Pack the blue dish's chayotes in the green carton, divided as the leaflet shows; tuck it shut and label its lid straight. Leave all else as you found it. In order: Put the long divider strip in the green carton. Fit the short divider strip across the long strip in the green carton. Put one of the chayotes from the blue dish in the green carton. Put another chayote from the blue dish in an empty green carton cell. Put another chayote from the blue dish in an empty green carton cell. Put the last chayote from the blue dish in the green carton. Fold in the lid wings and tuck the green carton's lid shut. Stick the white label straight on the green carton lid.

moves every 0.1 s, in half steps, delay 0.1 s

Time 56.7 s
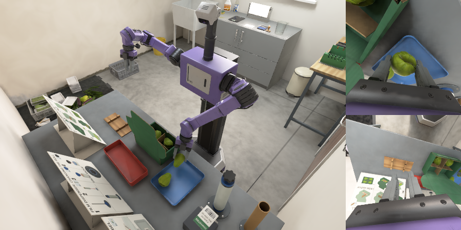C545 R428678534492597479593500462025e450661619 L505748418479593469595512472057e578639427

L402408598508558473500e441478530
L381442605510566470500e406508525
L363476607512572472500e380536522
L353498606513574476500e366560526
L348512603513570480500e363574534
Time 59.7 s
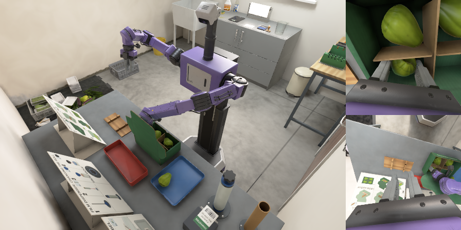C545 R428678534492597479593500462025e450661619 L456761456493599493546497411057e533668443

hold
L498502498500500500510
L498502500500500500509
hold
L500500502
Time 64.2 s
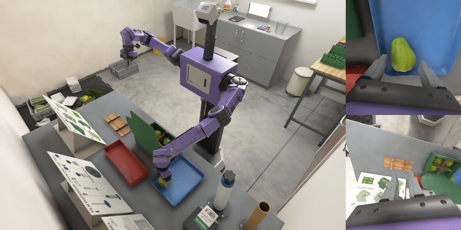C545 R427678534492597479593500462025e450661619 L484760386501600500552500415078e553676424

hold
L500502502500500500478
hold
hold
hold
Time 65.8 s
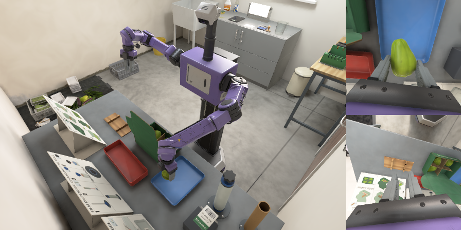C545 R427678534492597479593500462025e450661619 L492734382498600498562500421059e566661420

L576452599497460506500
L552488630497458508500e592448510
L526514648497456508500e556458513
L492534652499456508500e510466515
L465544648499458508500e464468519
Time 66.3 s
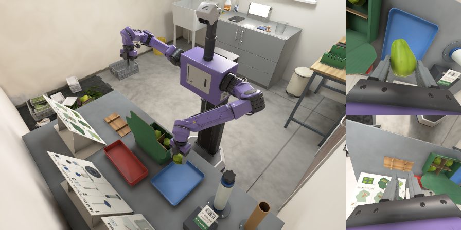C545 R428678534492597479593500462025e450661619 L504725399493600493580501440059e587648421

L436552638499462508500e423472524
L411552623499466508500e393482530
L389550604499472508500e372496535
L374546585501478508500e364512540
L377542561501486506500e376528537
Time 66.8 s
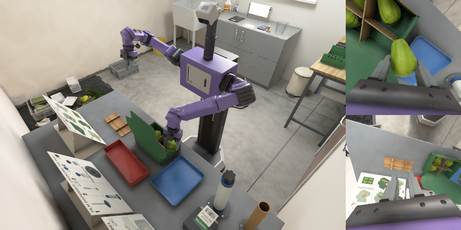C545 R428678534492597479593500462025e450661619 L492734425491599490592505462059e573643426

L392538541
L426526522
hold
hold
hold
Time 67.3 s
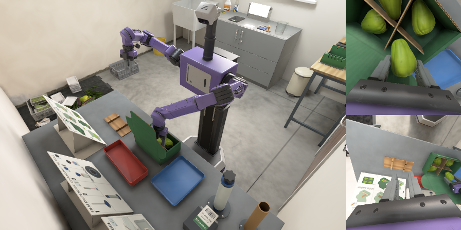C545 R427679534492597479593500462025e450661619 L473741433489599489595507468059e554648432

hold
hold
L500522500
L500544498
L502562498
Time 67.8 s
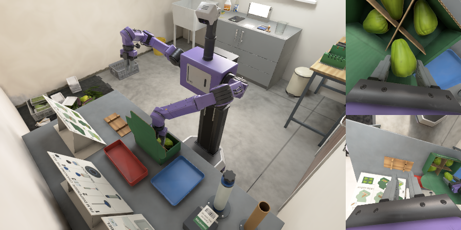C545 R427678534492597479593500462025e450661619 L473742433489599489594507468059e553649432

L500564498e481534496
L500564500e483536496
L500562500e483536496
L500560502
L500554502
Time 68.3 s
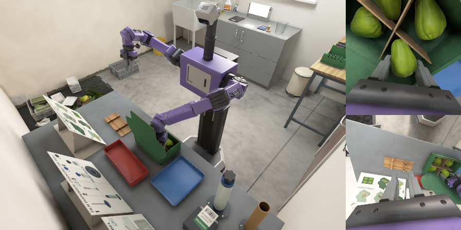C545 R427679534492597479593500462025e450661619 L473754433489599489595507468059e550655431

L500544500
L502534500
L502522500
hold
hold
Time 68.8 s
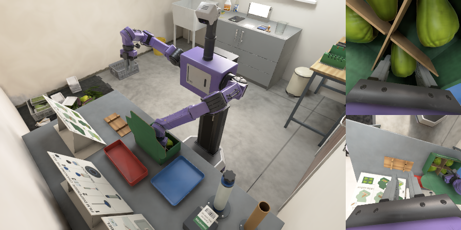C545 R427678534492597479593500462025e450661619 L473763433489599489595507468059e547659431

hold
hold
L500500500500500500500
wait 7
R499504494500498500510 L500500500500500500510
R494518469497488496500 L500500500500500500509
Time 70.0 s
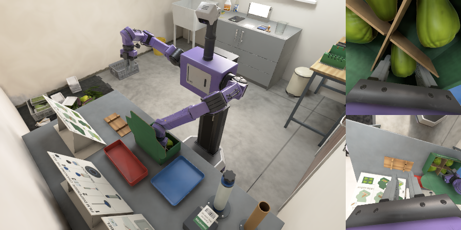C545 R428678534492597479593500462025e450661619 L473763433489599489594507468059e547659431

R487538435493474493500 L500496500
R481556404486456488500 L504472503
R478568382482442484500 L507444505
R480570378476434485500 L511412509500504500500e534446497
R484568381470430486500 L515388510500512498493e546440496
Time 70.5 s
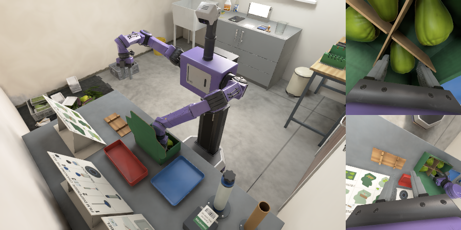C545 R424688517507596472599490490035e445657610 L474756434488599489594508468068e549655432

R487562389464428487500 L523370509501534496500e563442488
R490560392460430487500 L533362506501556494493e576450480
R489558390454430490500 L537368503501574492500e579464475
R489562386453434492500 L536378501501584494493
R488568379451438494500 L532392500499588494500
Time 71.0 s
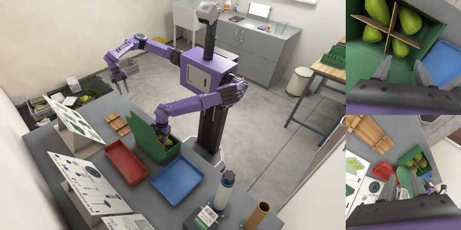C545 R422699498529587460592485535035e440659598 L479733435488599492581505442047e560646429

R489574374451442496500 L530402500499588494493
R495572386455454498500 L526410501499588496500e550500483
R499564403464464499500 L526414501499588496494e546506482
R502544437476480499500 L524416497500590498500e540510483
R503524465486490500500 L525420491500588500500e536510485
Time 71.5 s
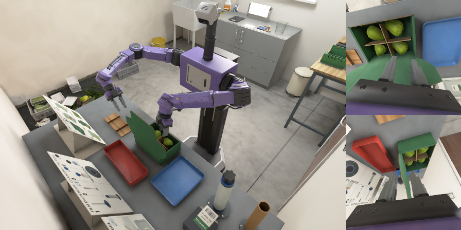C545 R421712476547573451574497567035e434667579 L484715435488599499535503406034e572644425

L521426479500586502500e530514486
L516438466500584502500e522518487
L509458444500582502500e512528484
L500480423501582504500e502538482
L495504402499584506500e493552479
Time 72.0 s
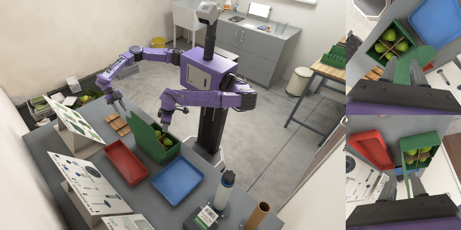C545 R421714474549571449572500569035e434670575 L487702429488599506478503402034e578647422

L489522390499584508500
L490536392499578508500
L490544407499564506500
L492536437499544504500
L496522466
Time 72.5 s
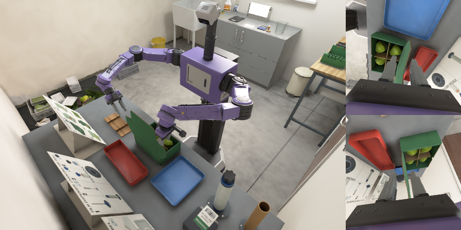C545 R421714473549571449572500569035e434670575 L486707409488599512433501426034e575657419

hold
hold
hold
hold
R512516486 L500516500
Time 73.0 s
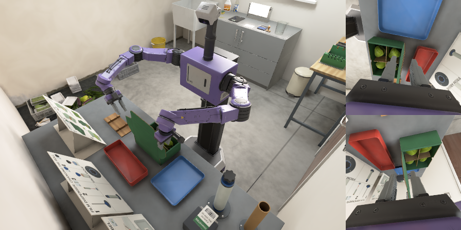C545 R421714474549571449572500569035e434670575 L485709407489599513428500431034e573660419

R523532473500498500500 L500534502500498502500
R533544463 L499548504
R535546463 L497552504
R532544465e499522476 L495550505
R529540472 L495544507e499520496
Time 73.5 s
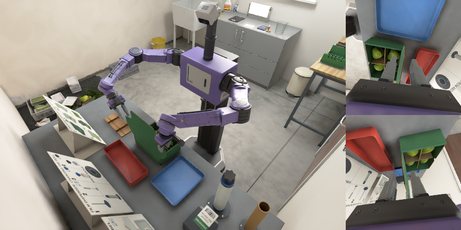C545 R426720468549571449572500570035e434671572 L485716407488598513428500430034e574662418

R520528481 L497530506e497518496
hold
R505506495
R502502498500500500465 L500502500500500500465
hold
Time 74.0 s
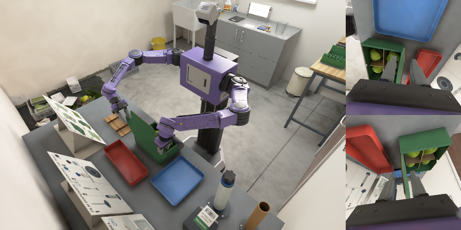C545 R429725465549571449572500570033e434674570 L484720408488598513428500430034e573665417

L500500500
hold
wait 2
R504500503500512500500 L503500504500488498500
R507500507500526500500 L507500507500474498500
R513500510502540500500 L510500513500460498500
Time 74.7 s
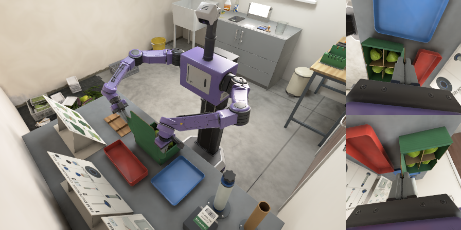C545 R429725465547571447575500566006e434674572 L485720408488599512432500427006e574664417

R518500512502552500500 L513500519500448500500
R522500513502564498500 L511500523502436498500e526484499
R528500512502574500500 L510500527502424498500e522480501
R531500508502578500500 L508500529502420498500e517474504
R535500505500578500500 L506500531502422498500e513470506
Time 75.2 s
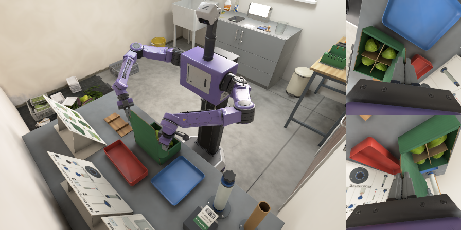C545 R432725467524572435594499534006e434668582 L487720411485599507463501407005e578661417

R534500501500574500500 L502500532502426498500e507472507
R530500500500564500500 L500500528500436500500
R526502501502552498500e551380443 L497504523500444500500
R522502499502546498500e527442462 L496504519502452498500
R518502498502544500500e500498484 L496504519502454498500
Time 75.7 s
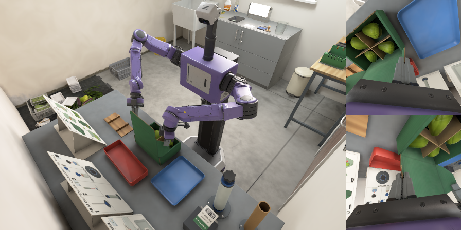C545 R439725468491572431599499486006e443643578 L488720417484599498511500401002e579655419

R518502496500548500500e488524485 L494504519502452498500
R521502489500560502500e491520461 L491504523502440498500
R524500485500570502500 L487504526502430498500
R524500483500572502500 L485504524502428498500
R522500481498566502500 L485504520502434498500
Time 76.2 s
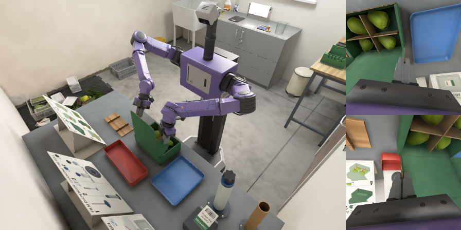C545 R443725467465573441586499448006e443644570 L486720422486599492549500413002e576649422

R518500481498556502500 L486504516502444498500e466476519
R516502486499544504500 L490506513498454500500e478482515
R516508496491530511500 L500510516493470509500
R519514508485516520500e509508460 L513516519484484518500
R523524519472508530500e497530462 L528526527473492528500
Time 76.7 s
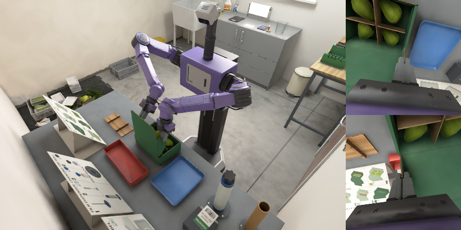C545 R446725466446568450568500426006e447641556 L485721425485598484572500430002e573645424

R527532525465504537500e493544450 L535534532465496537500
R530538526457502542500e488572439 L539542537461496542500e541482503
R531542522457502542500e480604438 L537546537461498542500e524490501
R526538517463502537500e475624451 L531542532468498535500
R519532510470502530500e474618469 L522534525475500527500
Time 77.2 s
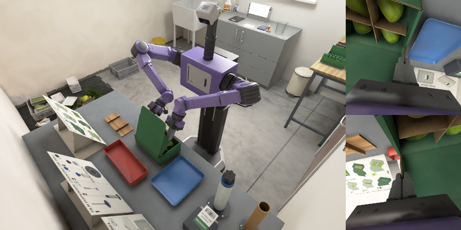C545 R452731471432540439566498425006e445650549 L491727431462584461573501432002e580642425

R511520505e482582486 L512522517
R504512501491500509500
hold
R498504498
hold
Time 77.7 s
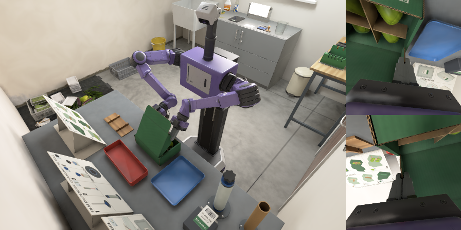C545 R454734472428526435566497425006e442665545 L493730434454576454573503432002e580643424

L500502502502500498500
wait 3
L498500502502500498520
hold
L498500500
hold
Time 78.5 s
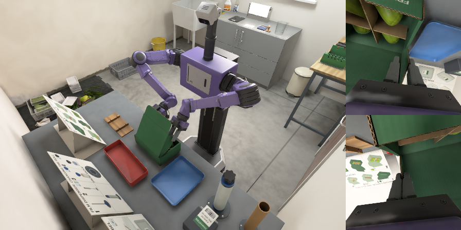C545 R454734472429526435567497425006e442665545 L494730434454576454573503432022e580643424

L503492504
L516470516
L528440531499504494536
L531404536498516482500
L527378535498530468500e565446534
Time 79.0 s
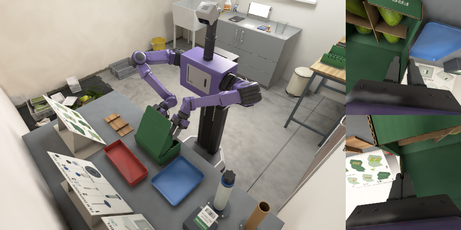C545 R454734472429526435567497425006e442665546 L495727436454577455573503431036e582640425

L516364530498546456500e561456530
L506362527499556450500e544470524
L495368525501564447500e520478517
L489378522505568447500e496484513
L480388517507572449500e473488510
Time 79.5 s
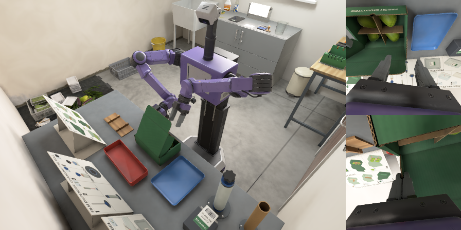C545 R454734472429526435567497425006e442665545 L499702442465586464549484414058e593632431

L469402512510572450500e451490509
L457418510512572454500e429496510
L442440506513570460500e410502508
L430474503515570464500e394516506
L417508501518572465500e381532504
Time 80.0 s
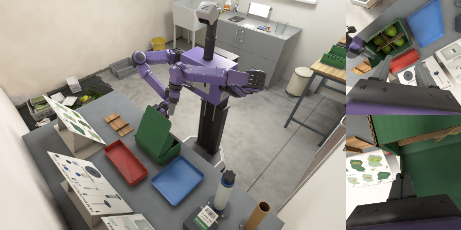C545 R454734472429526435567497425006e442665545 L493683444482597482498481402058e583631432

L411542502522574467500e371552503
L407570502524574471500e367570504
L406596505525574473500e366586510
L412608508525568478500e375594517
L435602513522554483500e405586515
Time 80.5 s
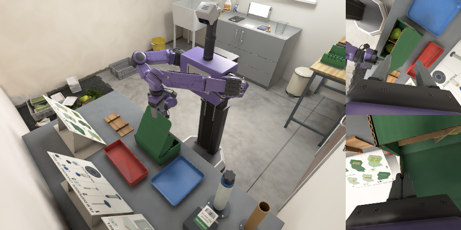C545 R454734472429526435567497425006e442665545 L476690445501600500449501414058e559640434

L466588521517538490500e444564505
L504574534e488536489
L530570540504510499500e517522476
L535576536e524522471
L527586525
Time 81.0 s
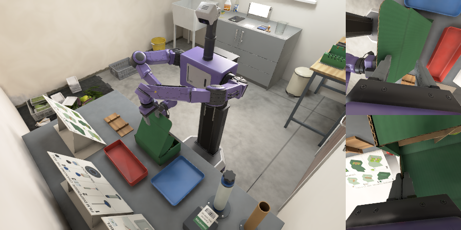C545 R454734472429526435567497426006e442665545 L470707449510599510429514431058e548652434

L509590509
L497578496
L495550495
L499524496
hold
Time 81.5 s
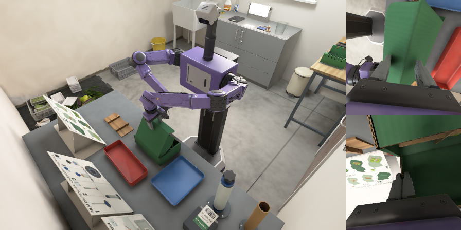C545 R454735472429527435567497425006e442665545 L472721452510599511429515431059e549657431

L502504498
hold
hold
R500498500498500502516
hold
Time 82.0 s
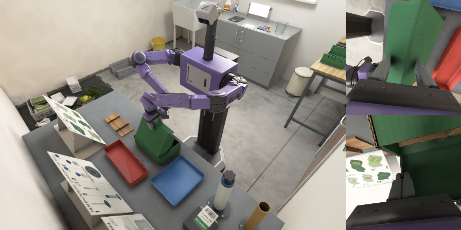C545 R454734472428527435567497425007e442665545 L472721452510599510429515431059e549657431

hold
hold
R507498505
R530492526e486530518
R549484546502500500500e476548533
R550480554504500499500e474560544
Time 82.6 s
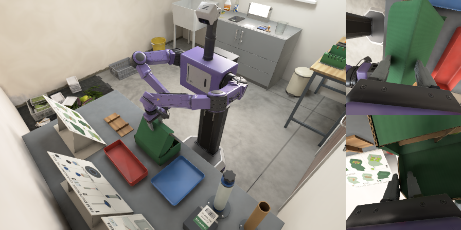C545 R455734473428525435567497425022e442666546 L473721452510599510429515431059e549657431

R525482549508498499478e472546560
R474492530518494500500e472500578
R419502511532488500500e480442593 L499504496
R374504493546480498500e492396608 L502506500496500503500
R348502482558472496500 L504508501493500505500
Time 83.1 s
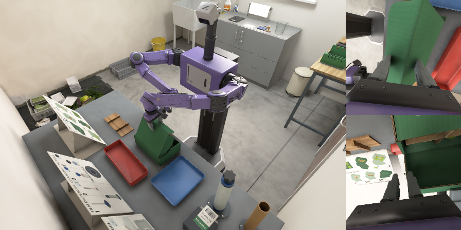C545 R457731481430531436568503427024e436671558 L473721452510599510429514431059e549657431

R335494476566464493500 L510514503491500507500
R339486471570456493500 L511518505489500508500
R356474463567450491500 L511522507487500510500
R375464454561450492500 L513526506487502508500
R408456446550454493500 L517528506487502510507
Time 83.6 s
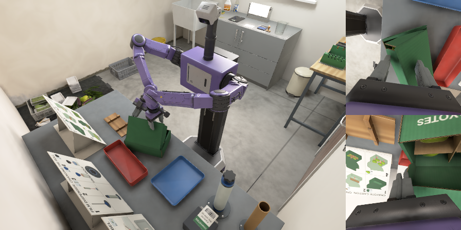C545 R429732477448562441585527455004e440648574 L473722454503600505429506430061e552656429

R433450438538460497500e570418418 L519530508487502508500e515502490
R460450429528462498500 L519532510489502508500e515508488
R499468415529456494500 L518536514485502510500
R542492404535444487500 L517536518485500512500
R575524399538432481500 L515538520484500514500
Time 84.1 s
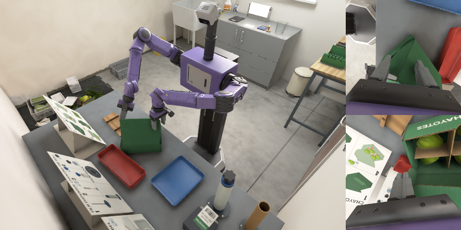C545 R417726466468581450594532492004e449636562 L476725455494600495429492430059e556655427

R603550395537424477500 L515540520486502514500
R621576395531422474500 L512538517486502516500
R631602396529422472500 L508534515488504514500
R632622400524428471500 L502530512490504513500
R633630408520434471500 L493526507492508513500
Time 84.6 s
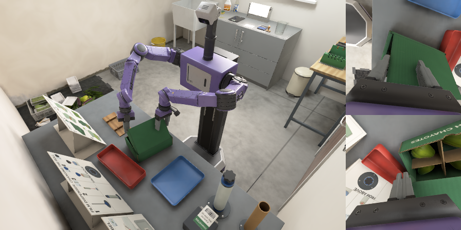C545 R431736445502593464588515545003e446662540 L481731459484597481433476430070e558652427

R617614436513448476500 L486518498492508513500
R596586467508460481500 L485512494492508513500
R583574503 L483514492491508511500
R544544510 L487524492493506507500
R534536514e489502512 L487524492495504507500
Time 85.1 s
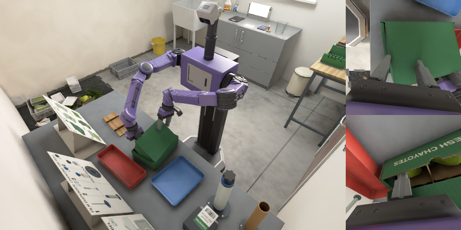C545 R447751436523594474574501568000e453676528 L481733460478595477433468433061e557652427

R493504495500500500500 L496504497502500500500
R487506490
L495502495503500496506
hold
hold
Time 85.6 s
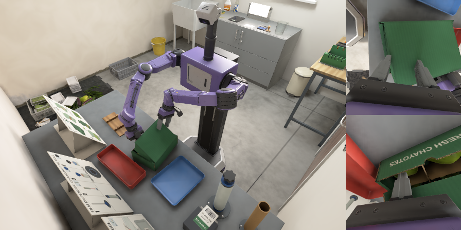C545 R447751436527593474573498569000e452677529 L481733460476594477433466434059e558652427

L500504500
hold
R502502498
R502494500
R500482500
R493470505
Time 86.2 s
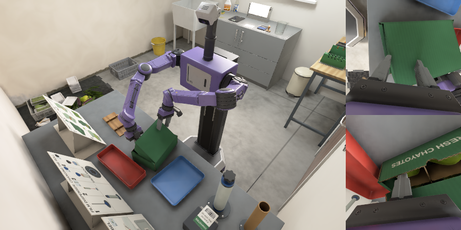C545 R447751436525593474573499569000e452677529 L481733460477594477433467434059e558651428

R483460510 L502502500
R472456518 L509494495
R459450524500500500534 L519484487
R444446532 L526476482
R430446538 L532470480
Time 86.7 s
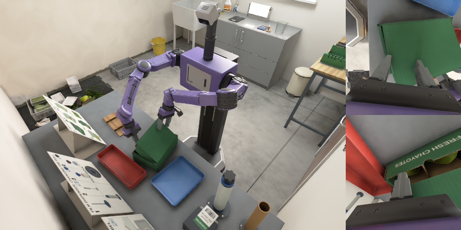C545 R443744438525593474573500568001e450673531 L482732459477594477433467434058e559650427

R419446541 L538468479e546490484
R411448542 L540464479
R414454540 L546464480
R424460536 L550464479
R449472525 L554462481
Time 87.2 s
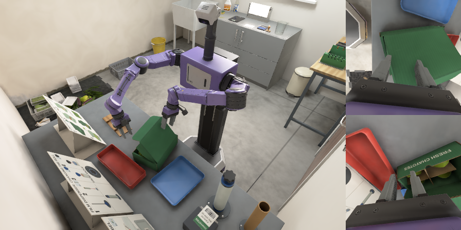C545 R428734446525593474573500568034e446670536 L489726455477595477433467434058e569648424

L558456484
L565444489e578486494
L570432493e584484497
L574422496e591484502
L574420498e592484506
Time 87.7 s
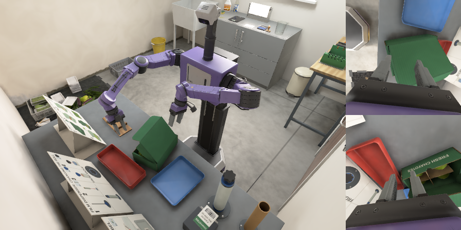C545 R421730449525593474573499568034e446669537 L500716452477594477433467434058e583645422

L571424501e584488509
L561434500
L540456501
L522476499
hold
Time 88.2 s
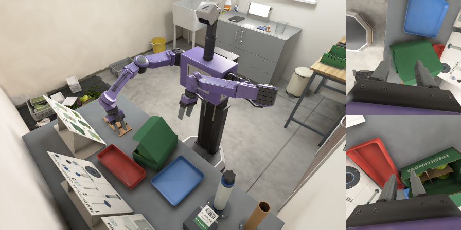C545 R421730449525593474573499568034e446669537 L514702452476594477433467434058e600643424

hold
hold
hold
L475528497501484506472
L449560497500468512500
